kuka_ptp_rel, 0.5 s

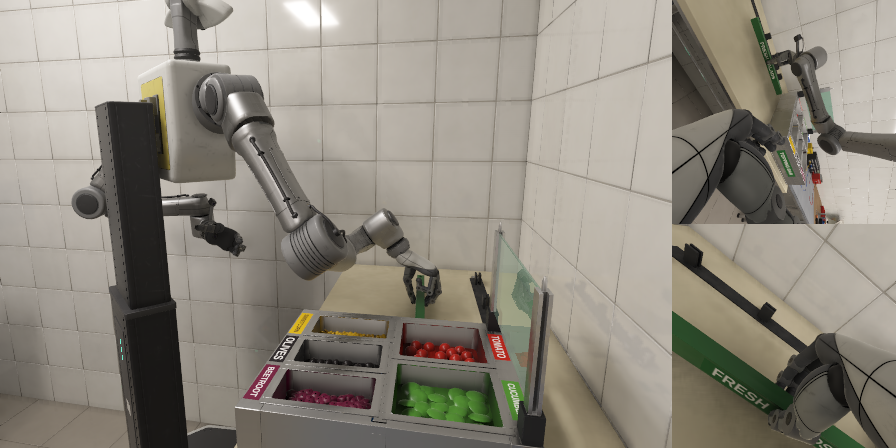R joints 3 43 -34 107 -1 -82 89, 505 -413 48, -1 0 -100, 68 -73 0, 17, tips 16 32 134, 25 65 135, 8 65 136, -11 44 66. L joints -38 28 -33 138 87 -60 33, 100 -16 214, -55 -80 24, -68 59 43, 104, tips 9 10 133, 25 -112 135, 6 -113 135, -11 -113 131. Torso joints 904. Base. Camera -319 -1154 490, 58 79 -21, 81 -59 -1

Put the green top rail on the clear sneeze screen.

R: PTP_REL {A1 1.09, A2 7.51, A3 8.16, A4 16.08, A5 10.26, A6 -13.57, A7 -3.42}
R: GRIP(1.6)
R: SET_thumb({thumb_x 0.0, thumb_y 1.0, thumb_z 0.0})
R: SET_ring({ring_x 0.0, ring_y 1.9, ring_z -4.8})
L: PTP_REL {A1 -0.01, A2 0.00, A3 -0.01, A4 0.11, A5 -0.07, A6 0.00, A7 0.11}
